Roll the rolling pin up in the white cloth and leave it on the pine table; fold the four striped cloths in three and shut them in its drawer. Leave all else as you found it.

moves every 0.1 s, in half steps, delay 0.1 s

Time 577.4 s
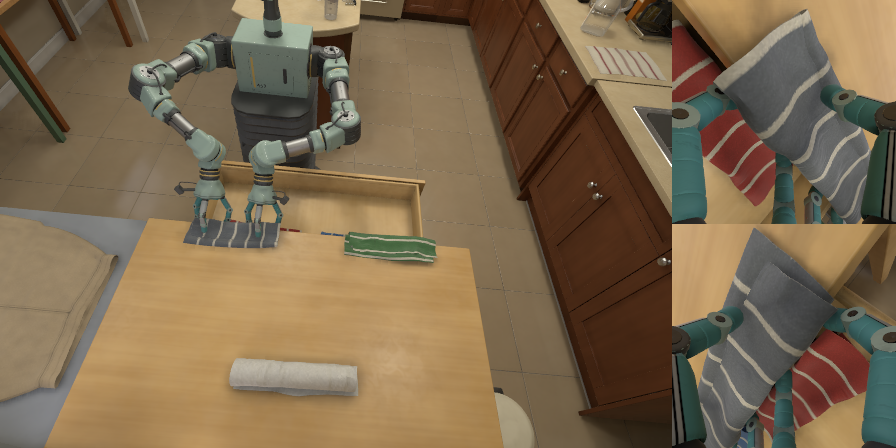C555 R416745419496580440506560579072t500454646i537522646m463521646e369671497 L458745416496580440494440421066t500543646i534480646m465480646e523689482

R500490504t500508499i489493498m511494498 L502490504502500500500t500502501i502500501m499499501
R502492504502500500500t500502500i499499500m501500500 Lt500498500i502500500m499499500
R501492506t500509499i490494498m510494498 L501492506502500500500t500496500i497502500m502501500
R501492506502500500500t500502501i501501501m499500501 L501492506502500500500t500496499i495503499m505503499
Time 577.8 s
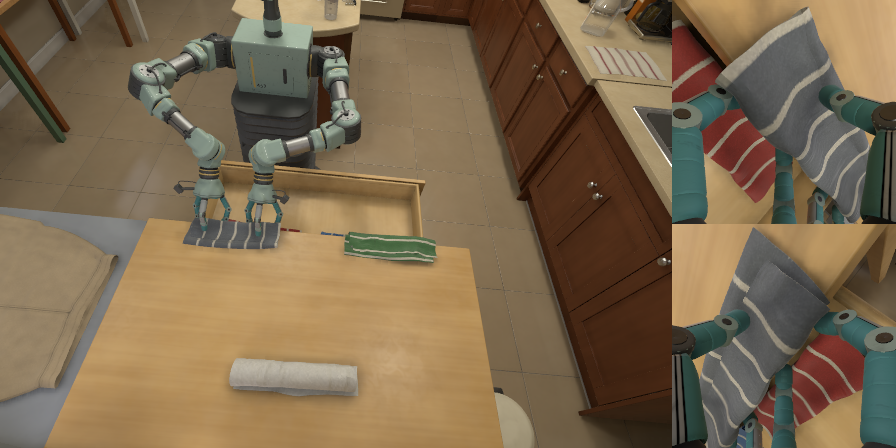C555 R416744419496580441506559580061t500459646i532518646m468519646e369670498 L458744416496580441494441420064t500541647i534480646m466480647e524688483

R501492506t500504500i495497500m505497500 L501492506t500490497i486508496m514508496
R499490506502500498500t500511498i485492496m514492496 L499492506502500500500t500498500i499500500m501501500
Rt500505501i498499501m502499501 L499492506t500492499i492505498m508505498
R499490506502500500500t500501501i501501501m499501501 L499490506502500500500t500501502i502499502m498499502
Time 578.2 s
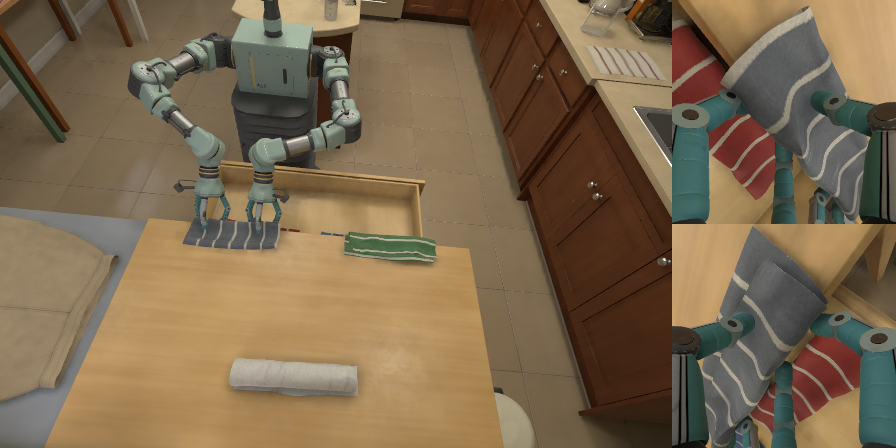C555 R416743420496581441506559581041t500468645i523513644m477513644e368670498 L458743417496581442494441419048t500534645i527484645m473484645e524688483

R501492506502500500500t500503500i497498500m503498500 L501490506502500500500t500499500i498501500m502501500
R501492506504500500500t500511496i487492495m513492495 Lt500491498i489506497m512507497
R501492506t500503500i499499501m501499501 L502492504502500498500t500496501i497501501m503502501
R502492504t500502500i499499500m501499500 L502492504
